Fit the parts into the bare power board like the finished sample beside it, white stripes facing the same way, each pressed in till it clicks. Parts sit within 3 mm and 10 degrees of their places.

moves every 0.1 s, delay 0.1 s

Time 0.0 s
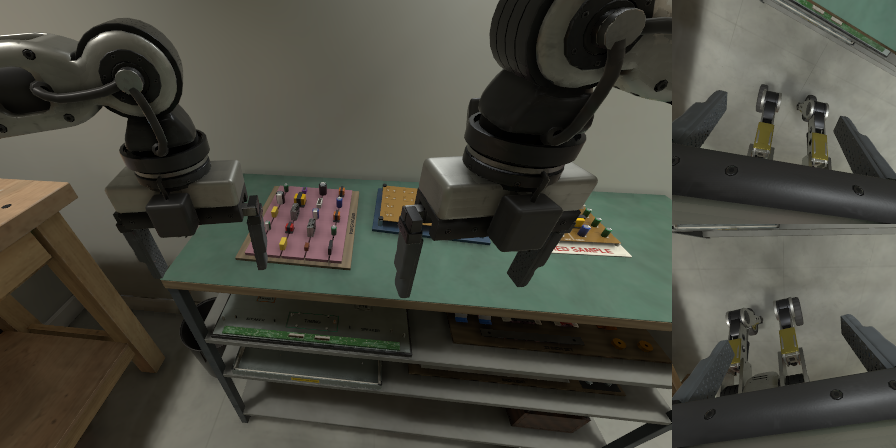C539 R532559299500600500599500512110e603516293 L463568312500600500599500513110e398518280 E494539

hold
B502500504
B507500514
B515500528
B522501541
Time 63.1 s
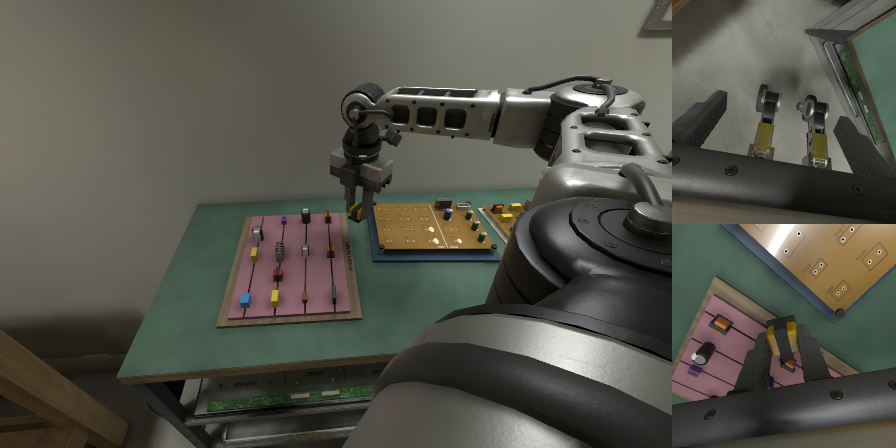C540 R515595373500600500577500436027e577534336 L416567263500600500563500578110e392517195 E450540

R559500503499527500500e532501471 Le500501500
R559500502499527500500
R558500502500528499500
R553499502500527499500
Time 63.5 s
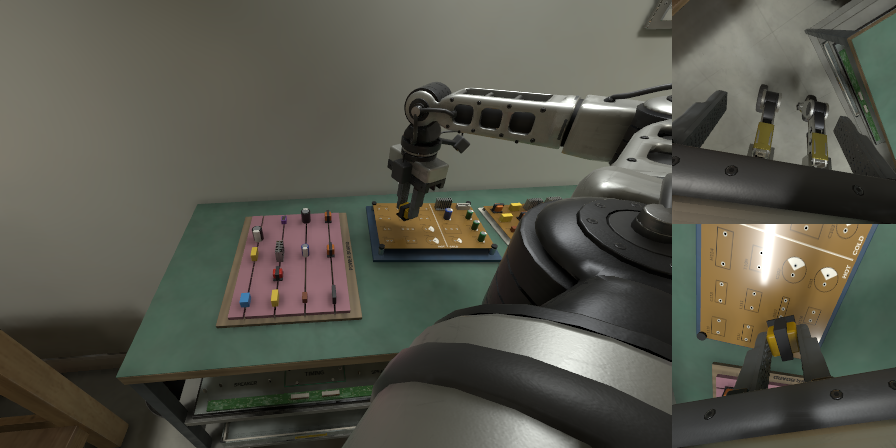C540 R541595374499600500544500410027e591533322 L416567263500600500563500578110e392517195 E450540

R545501502500525500500
R534509501500521500500
R525516501500515499500e506502492
R514518501500507499500e503504497
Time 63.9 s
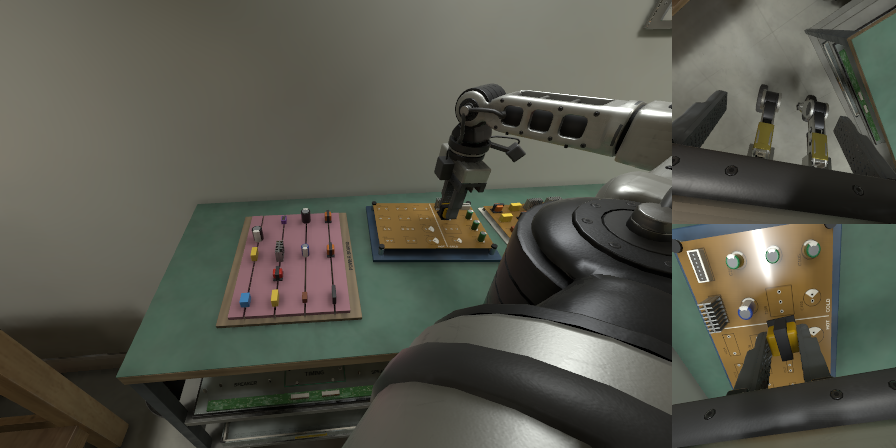C540 R561596375499600500508500400027e598532314 L416567263500600500563500578110e392517195 E450540

R505515501
R501509500
hold
hold
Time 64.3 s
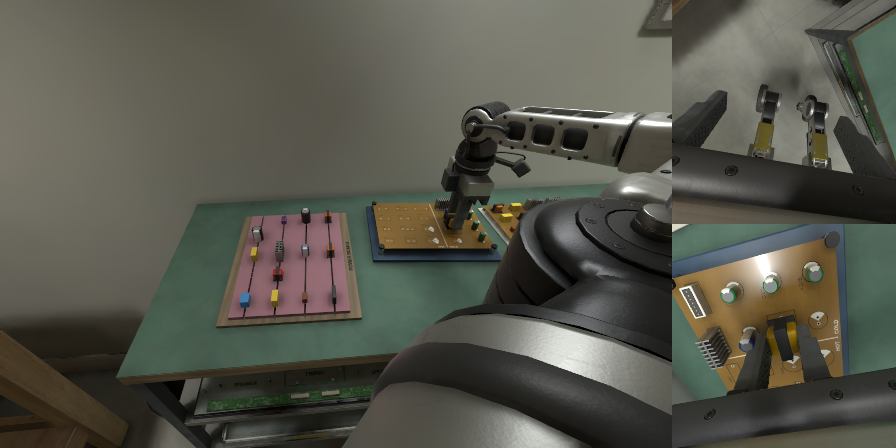C540 R565603375500600500501500400027e598533313 L416567263500600500563500578110e392517195 E450540

hold
R500501500
R500503500
R500504500
R499504500
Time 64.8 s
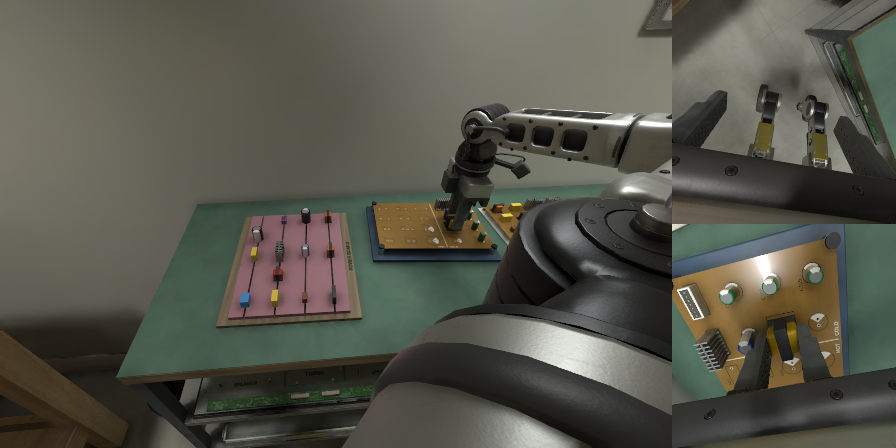C540 R565603375500600500502500400027e598533313 L416567263500600500563500578110e392517195 E450540

hold
R500501500
R500500500
hold
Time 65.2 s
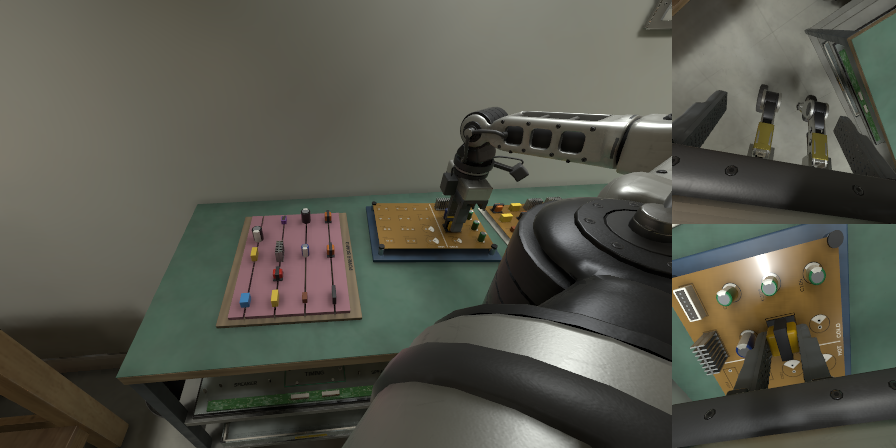C540 R564605375500600500502500400027e598533313 L416567263500600500563500578110e392517195 E450540

R500501500
R500509500
R500516500
R500519500
R500517500
R500508500
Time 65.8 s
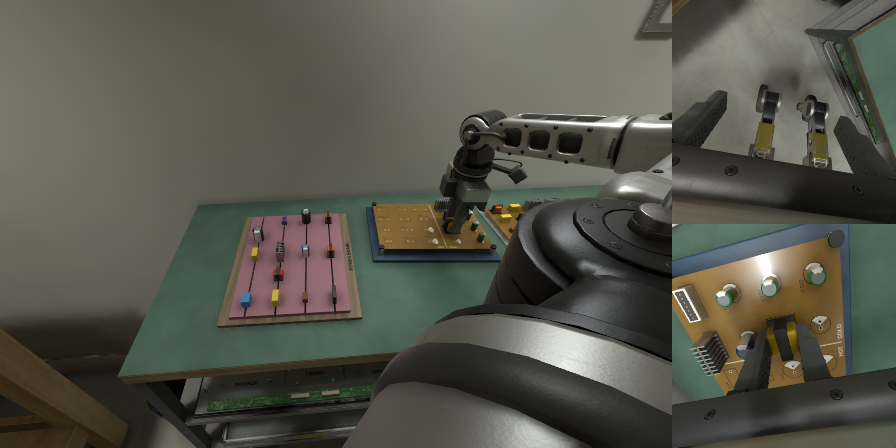C540 R565605376500600501501501400027e598533315 L416568263500600501563499578110e392518196 E450540

R500499500
R500497500
hold
hold
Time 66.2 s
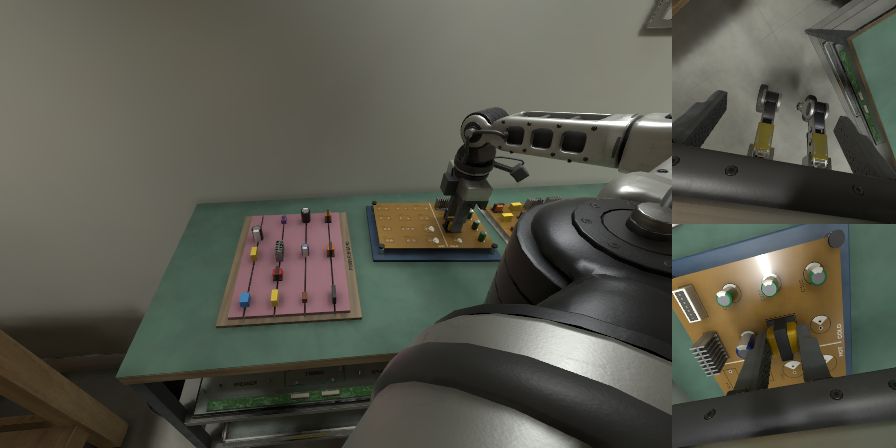C540 R564605375500600500501500400027e598533313 L416567263500600500563500578110e392517195 E450540

hold
R500497500500500500510
R500497500500500500506
R500498499
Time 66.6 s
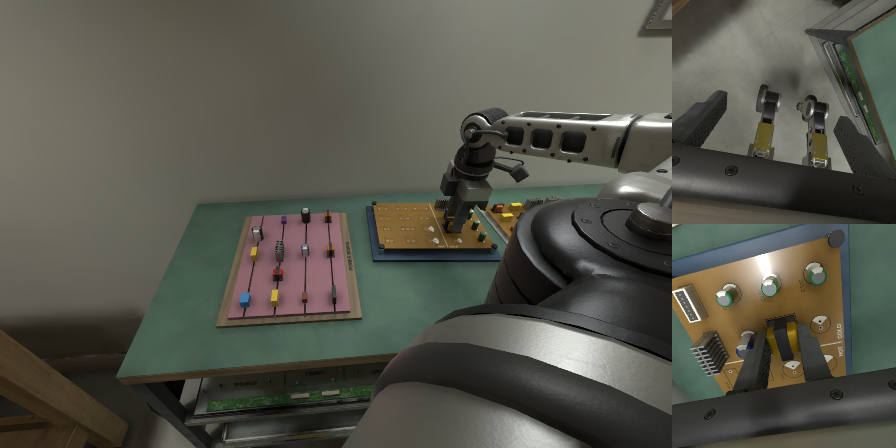C540 R564605375500600501501501400037e598533313 L416567263500600500563500578110e392517195 E450540

hold
R500499500
R500489500
R499481499499501500497e502502497
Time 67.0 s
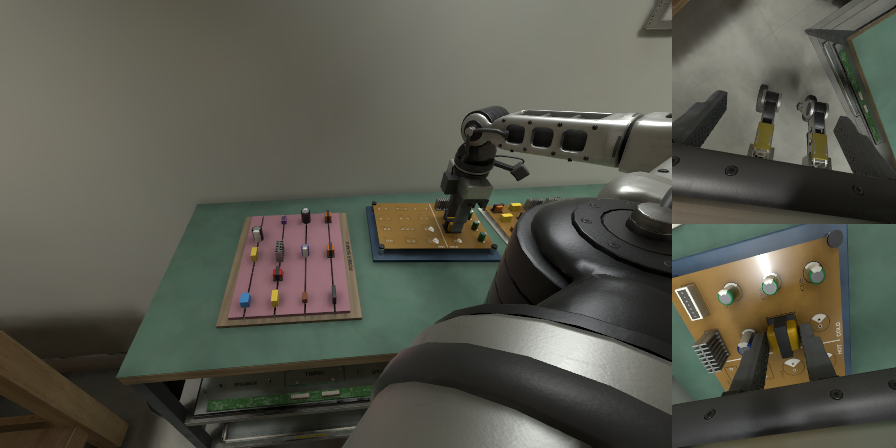C540 R564604375500600500501500400033e598533313 L416567263500600500563500578110e392517195 E450540

R493484498500504500500
R484492497500509500500
R470497494500517500500
R458499491500525500500
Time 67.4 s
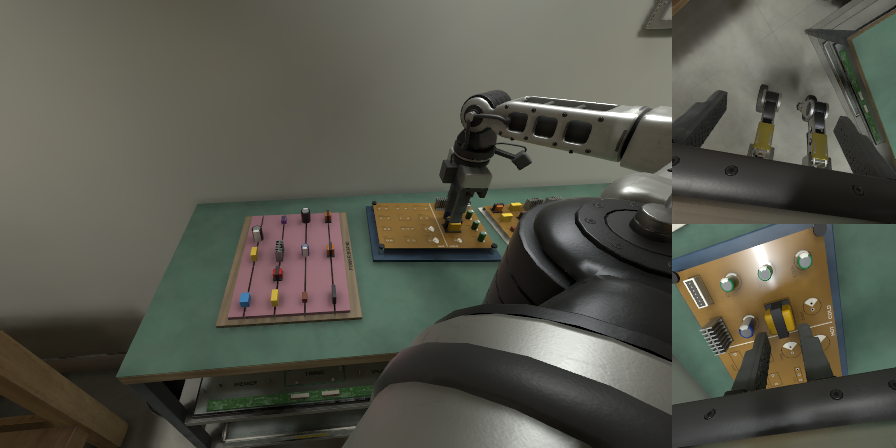C540 R561597375500600500494500400030e598533313 L416567263500600500563500578110e392517195 E450540

R448500489500529500500
R442501488500531500500
R440502488500532500500
R439503488500532500500
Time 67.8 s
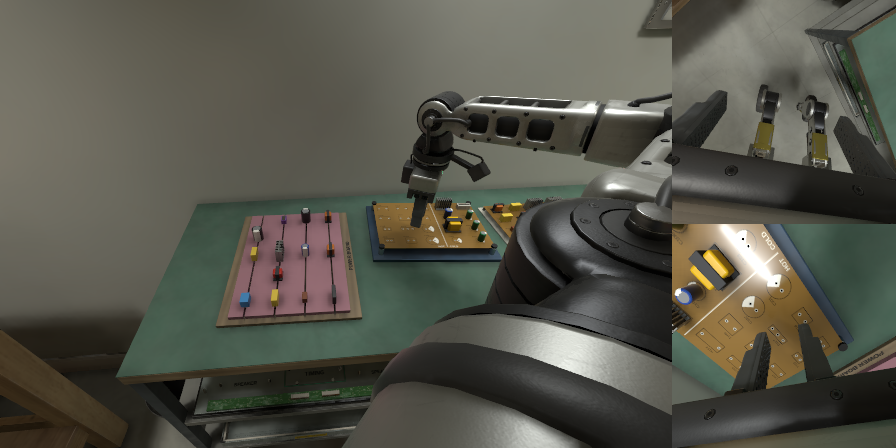C540 R539597370500600500455500411030e592533321 L416567263500600500563500578110e392517195 E450540

R439504487499531501500
R440504487500531501500
R440504487500532500500
R441503488500531500500e456502527
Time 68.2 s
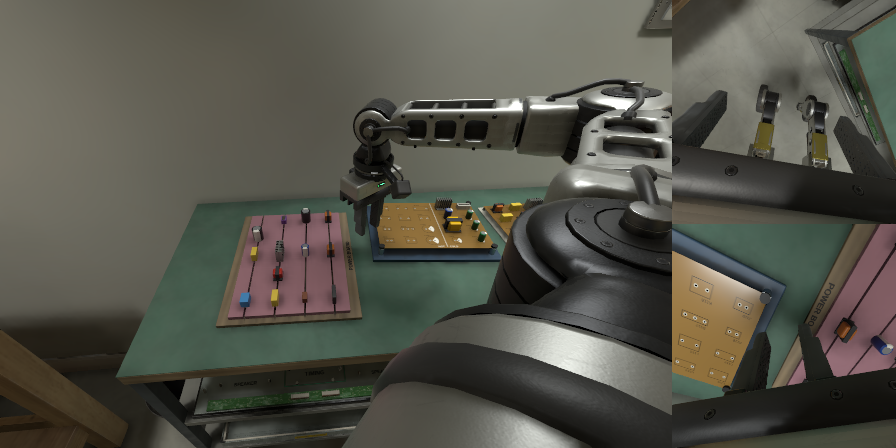C540 R513599364500600500419500441030e578534334 L416567263500600500563500578110e392517195 E450540

R447503490500529500500e458500522
R456504491500527501500e463500516
R469504493500520501500
R481503496500512500500
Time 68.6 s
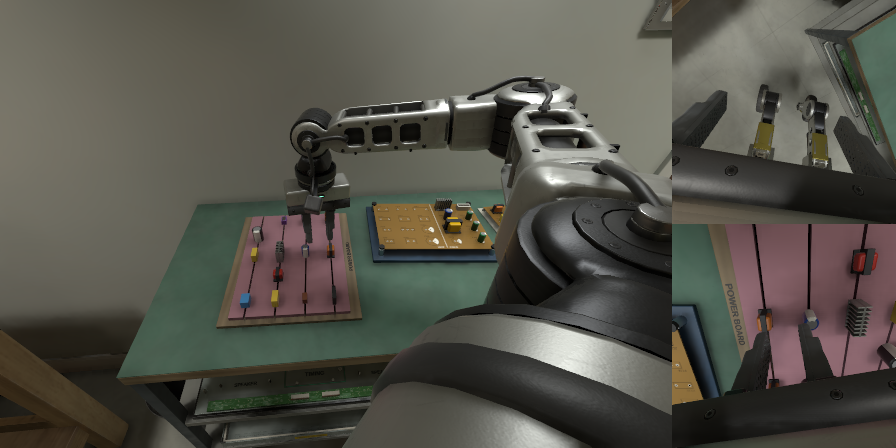C540 R490601359500600500402500481030e560535344 L416568263500600500563500578110e392517195 E450540

R491502498500506500500
R497501500
hold
hold
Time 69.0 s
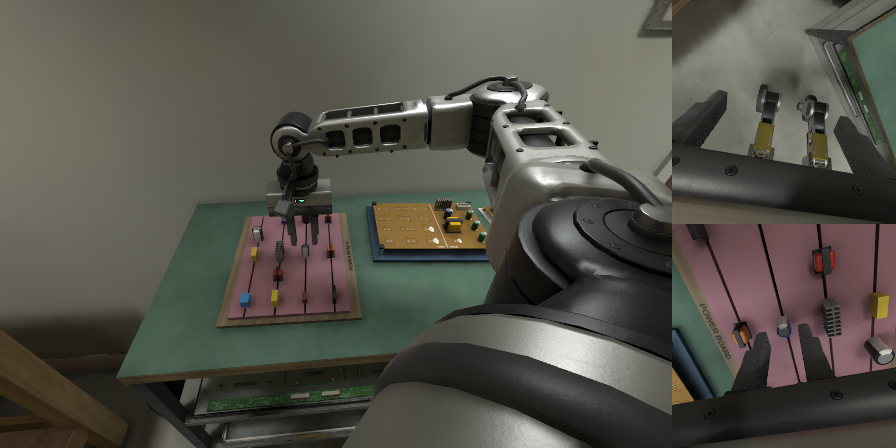C540 R484602358500600500400500492030e555536346 L416567263500600500563500578110e392517195 E450540

R500509500
R500517500
R500516500
R500510500
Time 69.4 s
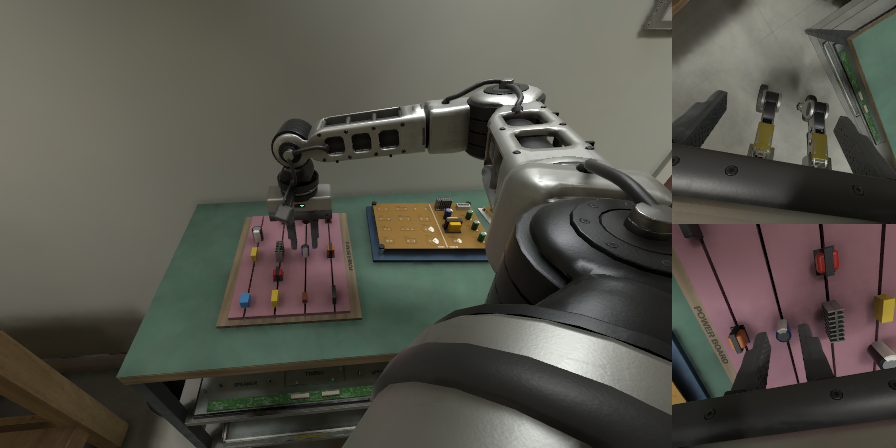C540 R484605358500600500400500492030e554537346 L416567263500600500563500578110e392517195 E450540

R501505500
R500502500
hold
R500500500500500500470
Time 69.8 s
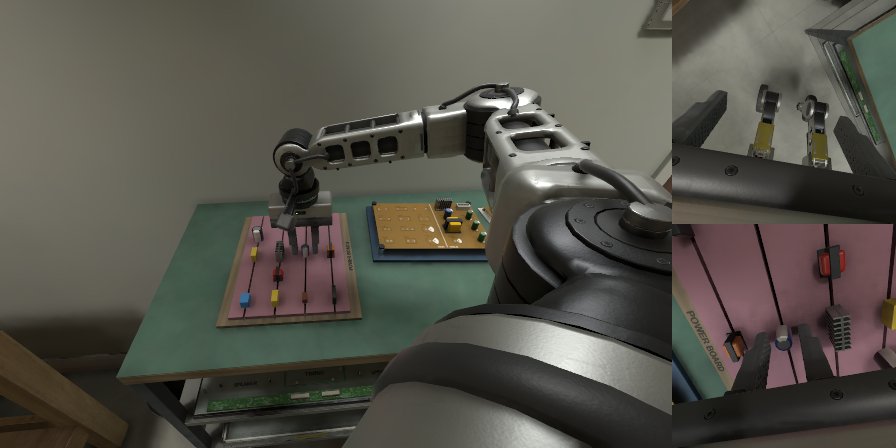C540 R484608358500600500400500492030e554537346 L416567263500600500563500578110e392517195 E450540

hold
hold
hold
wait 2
R500489500
